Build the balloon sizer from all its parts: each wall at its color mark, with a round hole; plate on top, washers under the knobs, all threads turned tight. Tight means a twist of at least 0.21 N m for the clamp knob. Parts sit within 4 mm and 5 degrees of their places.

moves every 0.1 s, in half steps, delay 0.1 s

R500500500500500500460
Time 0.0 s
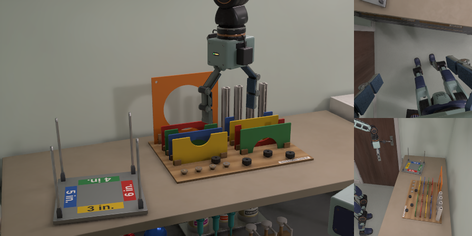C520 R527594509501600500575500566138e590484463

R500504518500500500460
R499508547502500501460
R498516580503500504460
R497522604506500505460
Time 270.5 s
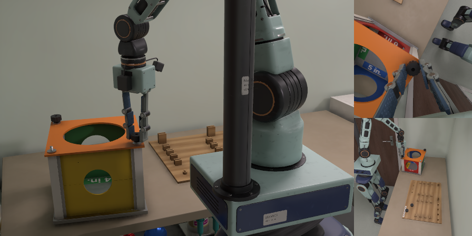C520 R469616541500600501580500440031e524487504

R498502495497590501500
R498502495499590502500
R497504496498592499500
R497504496497592501500
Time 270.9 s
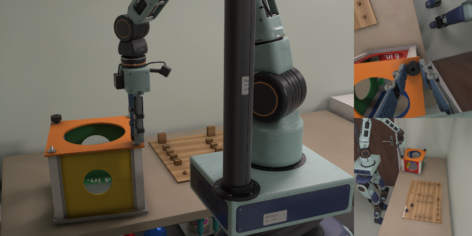C520 R469616541500600501523501403031e522487502

R497502496499590502500
R497502496499574502500
R497502496498538499500
hold
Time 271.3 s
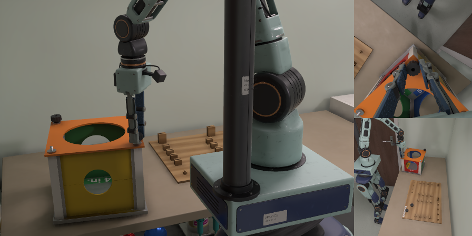C520 R469616541500600501466501406031e521487501

hold
R500500500500500500500
hold
hold
hold
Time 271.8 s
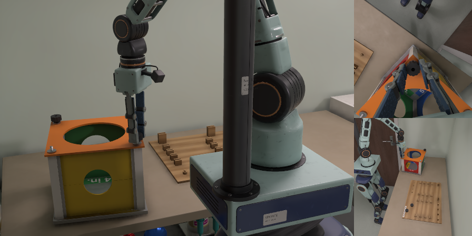C520 R469616541501600500464501407031e521487501

R498502499500450500510
R497502496498400499509
R499502497498384499500
R500500500500384500500
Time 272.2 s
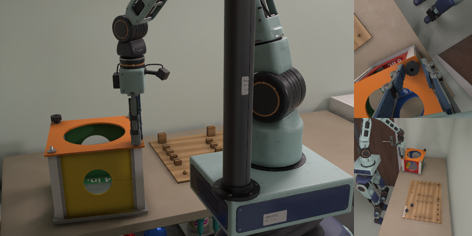C520 R468616541501600500511500401040e521487502

R499500502500382500500
R499500502500382500500
R500500500499382497500
R500500500499384497500
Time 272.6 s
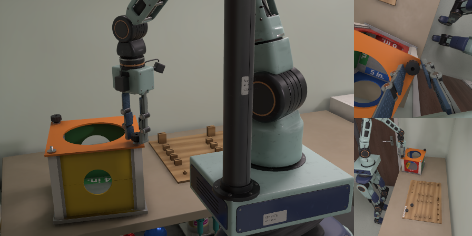C520 R468616541501600500584499445040e523487504

R500500500500382500500
R500500500500382500500
R500498500501384498500
R499500502499384497500
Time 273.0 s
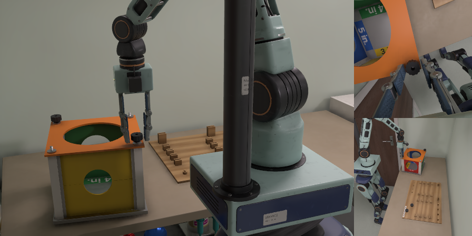C520 R468616541501600501595498531040e524487506

R500500500499384497500
R502500501498382499500
R500500500500382500500
R500502500501384498500
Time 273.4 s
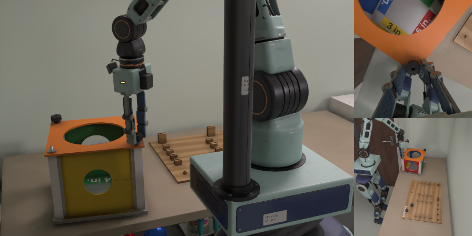C520 R469616541501600501537499593040e526488508

R500502500499384497500
R500500500499382497500e514504521
R500498500500382500500
R502500501500382500500
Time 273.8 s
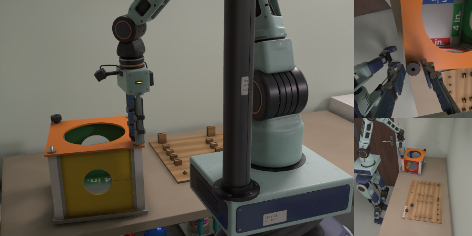C520 R468616541501600501451499587040e528488512

R500500500499382497500
R500500500499384497500
R500500500499384497500
R502500501500384500500
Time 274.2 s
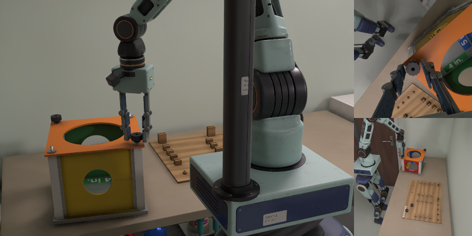C520 R468616541501600501402500518040e531489516

R499500502500382500500
R500500500499382497500
R500502500499384497500e522518545
R500502500500398500460
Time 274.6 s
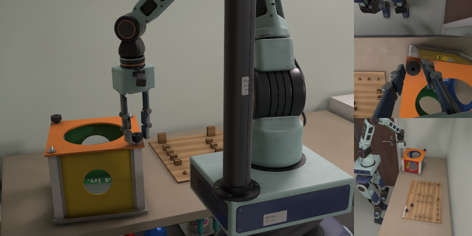C520 R468616541501600500424501435040e535491522

R502500501500480500500
R501500498500568500500
R498500499501610503500
R499500502501620503500
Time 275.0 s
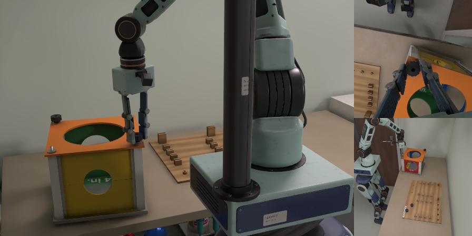C520 R469616541501600500421501438030e536492524

R499500502501618503500
R499500502501618503500
R501500503501620503500
R501500503501618503500
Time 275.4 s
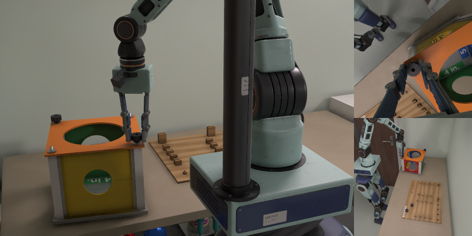C520 R468616541501600501403500523030e532489517

R501500503501616503500
R502500501501618503500
R502500501501618503500
R502500501502618501500
